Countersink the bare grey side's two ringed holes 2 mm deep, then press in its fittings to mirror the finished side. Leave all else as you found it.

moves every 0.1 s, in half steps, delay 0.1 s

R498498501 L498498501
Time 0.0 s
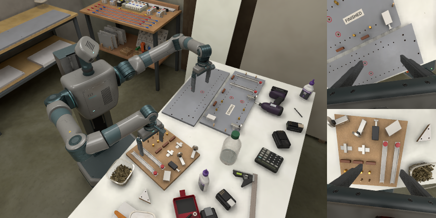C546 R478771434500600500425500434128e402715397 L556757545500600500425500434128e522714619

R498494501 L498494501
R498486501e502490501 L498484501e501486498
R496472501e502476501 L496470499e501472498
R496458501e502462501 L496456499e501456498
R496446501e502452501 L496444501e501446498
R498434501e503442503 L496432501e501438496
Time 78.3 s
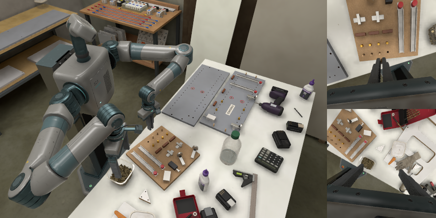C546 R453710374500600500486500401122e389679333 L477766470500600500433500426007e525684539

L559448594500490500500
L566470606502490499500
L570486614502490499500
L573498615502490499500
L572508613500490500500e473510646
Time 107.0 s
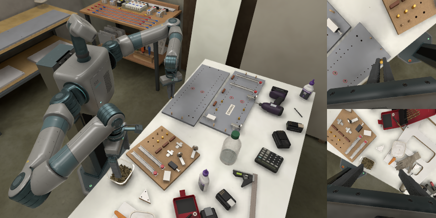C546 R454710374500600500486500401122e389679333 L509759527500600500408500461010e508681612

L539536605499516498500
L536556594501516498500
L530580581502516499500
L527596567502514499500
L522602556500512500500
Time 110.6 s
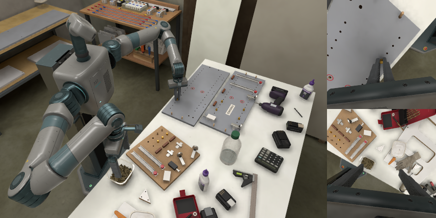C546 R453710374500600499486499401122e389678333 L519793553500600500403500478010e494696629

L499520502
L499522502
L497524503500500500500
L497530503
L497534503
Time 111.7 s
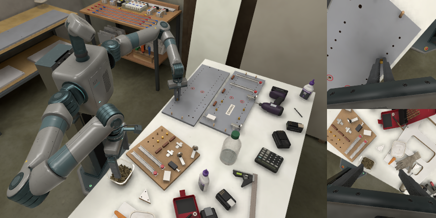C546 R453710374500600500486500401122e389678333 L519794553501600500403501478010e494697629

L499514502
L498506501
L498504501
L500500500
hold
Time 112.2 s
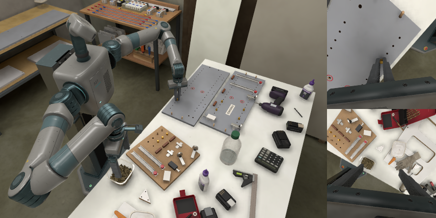C546 R454710374500600499486499401122e389679333 L519794553500600500402500478010e494697629

hold
hold
L500500500500500500518
hold
hold
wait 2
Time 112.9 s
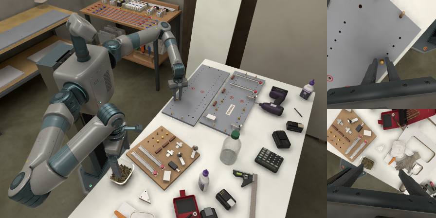C546 R454710374500600499486499401122e389678333 L519794553500600500402500478028e494697629

hold
L498494501
L498486499
L496472495499502498500
L492460488499504498500
L488452470500512500500
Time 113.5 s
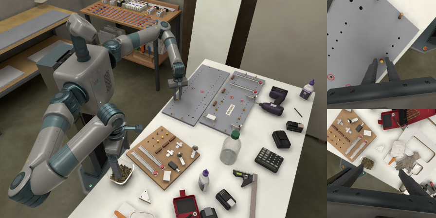C546 R454710374500600499486499401122e389678333 L519791553500600500402500478028e494696629

L480450449500518500500e533478468
L470456421500526500500
L463466400500532500500
L456478383501536502500
L453490374500540500500
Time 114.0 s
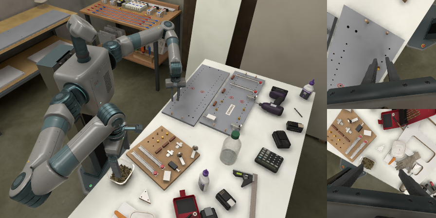C546 R454710374500600499486499401122e389679333 L514782538500600500400500495028e501693622

L450496371500540500500e581504370
L448498371500540500500e575502364
L450498371498540501500e565504358
L450500371498540501500e556508356
L450500371498540501500e547510353
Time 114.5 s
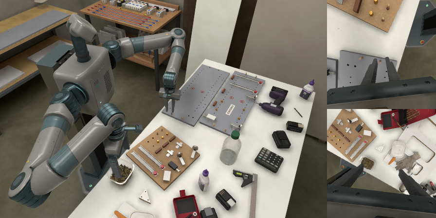C546 R454710374500600499486499401122e389679333 L503781508500600501404500527028e520693588

L450500371498540501500e537508347
L451498372498540501500e527506348
L451498372498540501500e517506348
L451498372498540501500e509506350
L451500374498538501500e500506357
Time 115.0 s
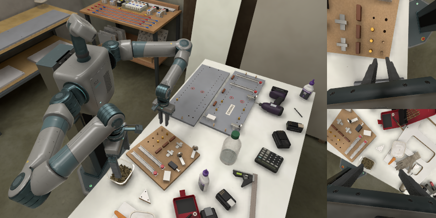C546 R454710374500600499486499401122e389678333 L494781483500600501414500551028e526694562

L457506387498534501500
L464508404498530501500
L471516433500522500500
L480518456498514499500
L490512478498508499500
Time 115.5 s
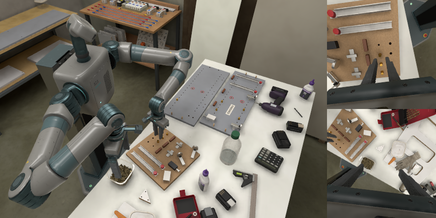C546 R453710374500600500486500401122e389678333 L486784461500600501428499570028e524697534

hold
hold
L499500502500500500500
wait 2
L499510502
L499520502
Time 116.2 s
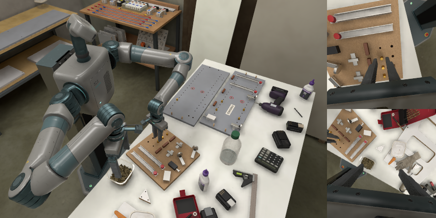C546 R453710374500600500486500401122e389679333 L485785460500600500430500571028e524698532

L499532502
L499534502
L499532502
L499524502
L499514502
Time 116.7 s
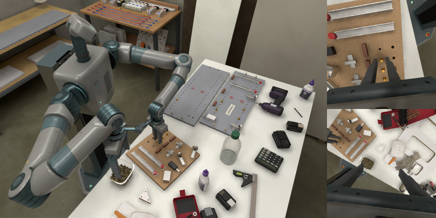C546 R453710374500600500486500401122e389679333 L485791460500600500430500571028e523702532

hold
hold
hold
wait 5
L501498504500500500472
hold
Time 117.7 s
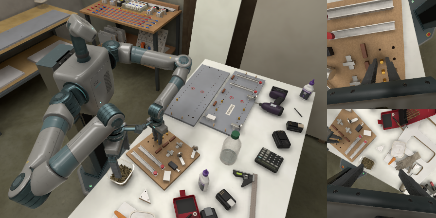C546 R453710374500600500486500401122e389679333 L485793460500600500430500571028e523703532

hold
L499498502
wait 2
L499492502
L499484502
L499472504
L502460508
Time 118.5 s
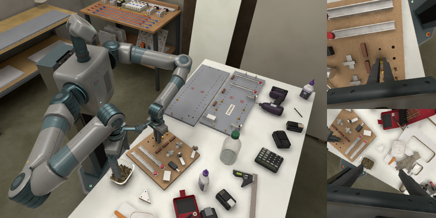C546 R454710374500600500486500401122e389679333 L486792460500600500430500571010e523702532

L515450519500498500500
L530446535500496500500
L551454559500494500500
L569466577500494500500e512464598
Re502502499 L583478593500492500500
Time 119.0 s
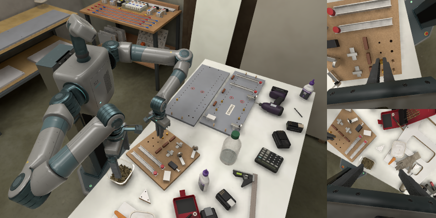C546 R453710374500600500486500401122e389679333 L490783465500600500428500570010e525696540

L592488601500492500500
L595494605500490500500
L595500607500490500500
L595500607500490500500
L595498607500492500500
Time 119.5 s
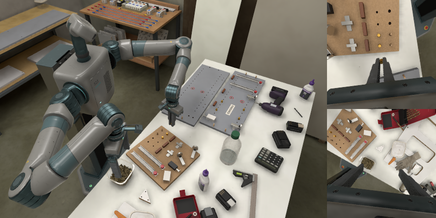C546 R453710374500600500486500401122e389679333 L509780485500600500424500565010e525691566

L595498607501492498500
L597498606501490498500
L597498606501490498500e472496588
L597498606500490500500e471496583
L595502607500492500500e472498572
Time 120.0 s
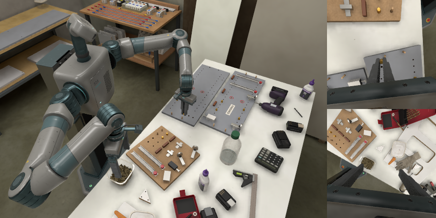C546 R453710374500600500486500401122e389679333 L532780510500600500419500559010e518691593

L592510603500492500500e475502559
L581522592501492498500
L569532577501492498500
L550536555
L533534537
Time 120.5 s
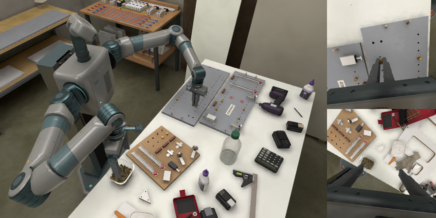C546 R454710374500600499486499401122e389679333 L549783528499600500416499555010e514692602

L515522519499498498500
L505510509
hold
hold
hold
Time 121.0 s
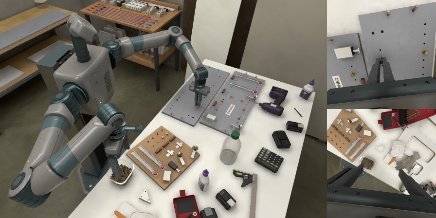C546 R454710374500600499486499401122e389679333 L553788532500600500415500553010e513694603

hold
hold
L498498499
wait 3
L498504501
L498510501
L498514501
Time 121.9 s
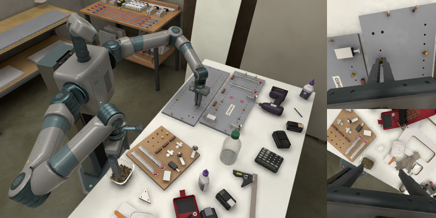C546 R454710374500600499486499401122e389679333 L553788532500600500415500553010e513694603

L498512501
L498510501
L499508502
L499510502
L499510502
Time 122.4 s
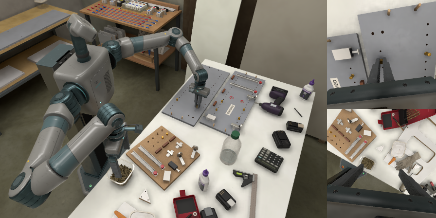C546 R454710374500600499486499401122e389679333 L553791532500600500415500553010e514696603

L498512501
L498514501
hold
hold
hold
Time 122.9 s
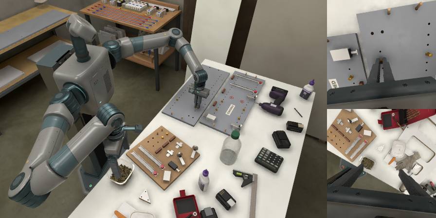C546 R453710374500600500486500401122e389679333 L553793532500600500415500553010e514697602

hold
L499512502
L499516502
L499520502
L499522502
L499526502
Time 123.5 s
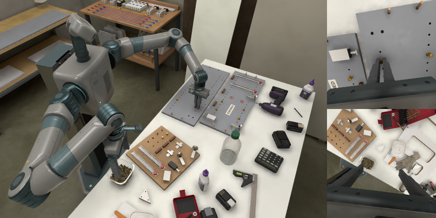C546 R453710374500600500486500401122e389679333 L553793532500600500415500553010e514697602

L497532503
L497536503
L497542505e504514491
hold
hold
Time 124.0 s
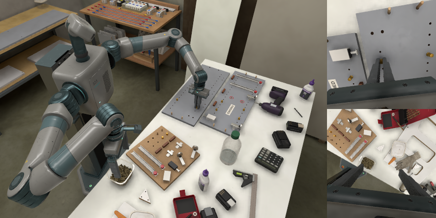C546 R453710374500600500486500401122e389679333 L553793532501600500415501553010e514697602

hold
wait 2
L497532503
L497522503
L498514501
L498508501
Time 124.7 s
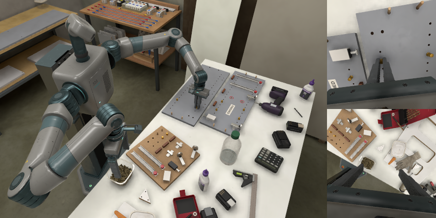C546 R453710374500600500486500401122e389679333 L553793532501600500415500553010e514697602

L498504501
L498502501
L500500500
hold
hold
L500500500500500500518
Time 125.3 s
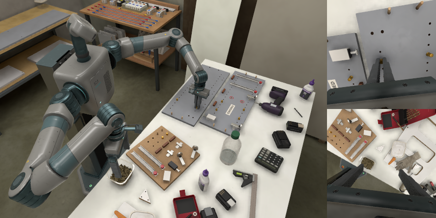C546 R454710374500600499486499401122e389679333 L553793532500600500415500553010e514697602

hold
L498500501
hold
hold
hold
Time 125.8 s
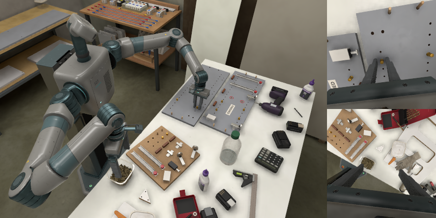C546 R454710374500600500486499401122e389679333 L553794532500600500415500553028e514697602

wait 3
L498494501
L498486501
L496472499
L495458497
L489438491500502500500
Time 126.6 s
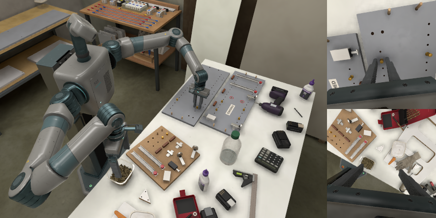C546 R454710374500600499486499401122e389679333 L553792532500600500415500553028e514696602

L481420482500504500500
Re504500501 L472404472500506500500e503452495
L463394464500506500500e505446488
L455394456500506500500e507448481
L448402448501506502500e510450475
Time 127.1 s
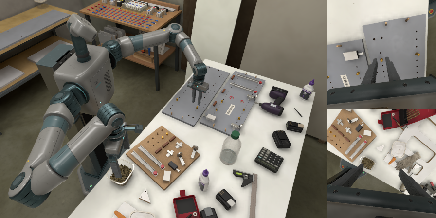C546 R454710374500600499486499401122e389679333 L549775527500600500417500556028e514688603

L440422438501508502500
L431444428500508500500
L420468418500508500500
L414484412500508500500
L410494406499508502500e529488417
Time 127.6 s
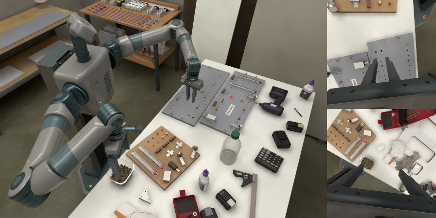C546 R454710374500600500486499401122e389679333 L536760514501600500420500560028e516679595

L408498405499506502500e529490409
L407498403499506502500
L405498403500506500500
L408502405500508500500
L409508409498508501500
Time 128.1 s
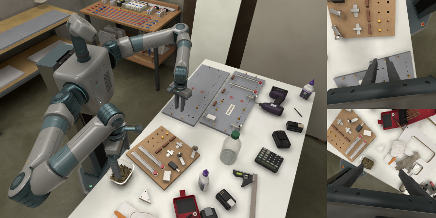C546 R454710374500600499486499401122e389678333 L515759491500600501423500564028e523677571

L417524415498508501500
L426542425498508501500e509526396
L435566435498508501500e506538407
L444586445498506501500
L454592454498506501500
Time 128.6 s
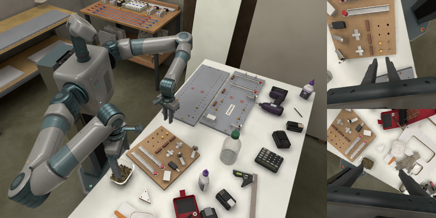C546 R453710374500600500486499401122e389679333 L500765475501600500427500568028e525681554

L463588464
L475572476500504500500
L482556486
L490532494
hold
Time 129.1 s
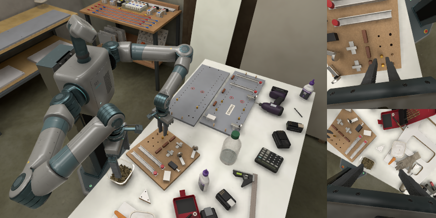C546 R454710374500600500486500401122e389679333 L493783467500600501429500570028e525693542

hold
hold
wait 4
L499498504
hold
hold
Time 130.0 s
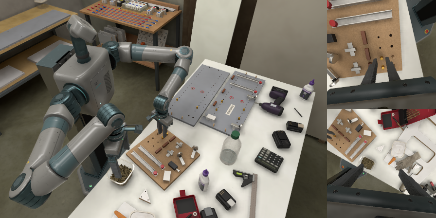C546 R453710374500600500486500401122e389679333 L492785467500600500429500571028e525694541

hold
L499510502
L499522502
L499532502
L501536502
L501532502
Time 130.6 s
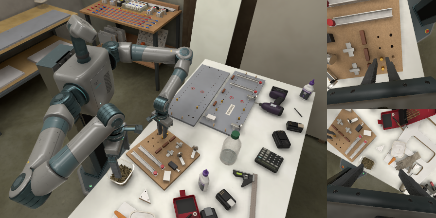C546 R453710374500600500486500401122e389679333 L492788467500600500429500571028e525696541

L499524502
L499514502
hold
hold
hold
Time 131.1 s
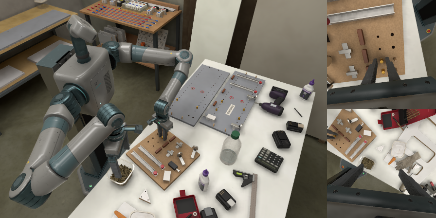C546 R453710374500600500486500401122e389679333 L493793467500600500429500571028e525700541

hold
L499498502498500501472
hold
hold
hold
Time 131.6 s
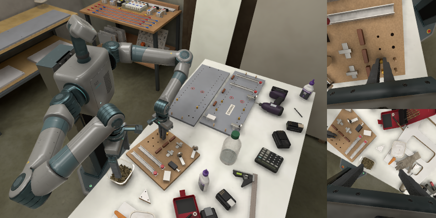C546 R453710374500600500486500401122e389679333 L493793467500600500429500571010e525700542

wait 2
L498492501
L499486502
L499472502
L500462508
L505452519
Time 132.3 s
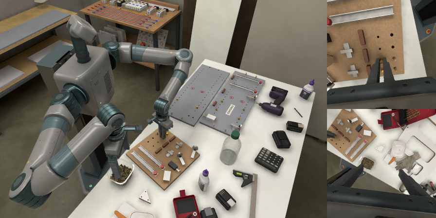C546 R453710374500600500486500401122e389679333 L493789467500600500429500571010e525698542

L512448536500498500500
L521454563500496500500
L530464587e500466593
L538476608502494499500
L541486619502494499500
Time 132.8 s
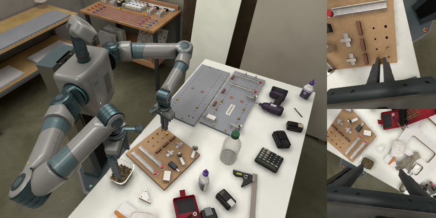C546 R454710374500600500486500401122e389679333 L498781480500600499428501569010e526691558

L544494625502492499500
L545498627500492500500
L545498629500492500500
L544498631500492500500e456494636
L544498631502492499500e450492636
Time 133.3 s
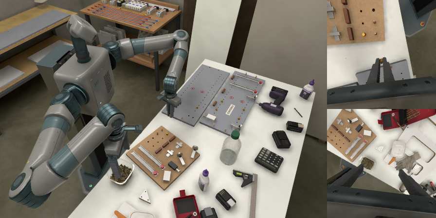C546 R454710374500600500486500401122e389679333 L506780504500600499424501565010e522690582

L545498629502492499500e444490629
L545500629502492501500
L545500629500492500500
L545500629500492500500
L545498629
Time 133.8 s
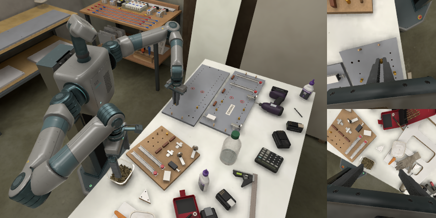C546 R454710374500600500486500401122e389679333 L516780531500600500420500561010e509688610

L545498629502492499500
L545500627502492499500e425502583
L544506625502492499500e430502571
L543512621502492499500e437504559
L537522606
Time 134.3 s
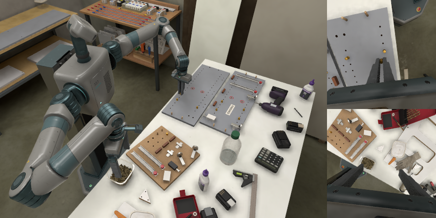C546 R454710374500600500486500401122e389679333 L527781561499600500417500556010e490690633

L530532589501494498500
L521536563
L513532540
L505520519
L500510508500500500500
